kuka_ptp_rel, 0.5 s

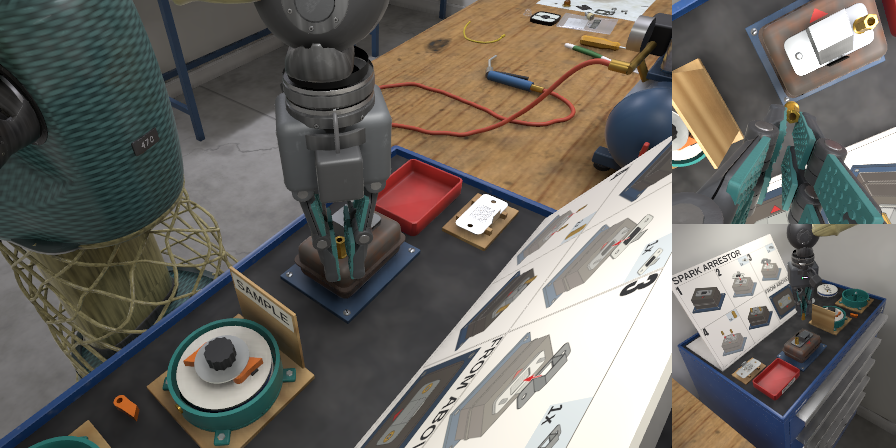R joints 155 22 21 98 -31 -68 80, 731 -233 115, 0 1 -100, 83 56 1, 9. Torso joints 484. Camera 894 -516 438, -38 64 -67, 88 47 -5

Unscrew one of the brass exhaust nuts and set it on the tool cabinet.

PTP_REL {A1 -5.74, A2 2.30, A3 -0.36, A4 -0.38, A5 -4.32, A6 4.23, A7 -5.93}
GRIP(0.0)
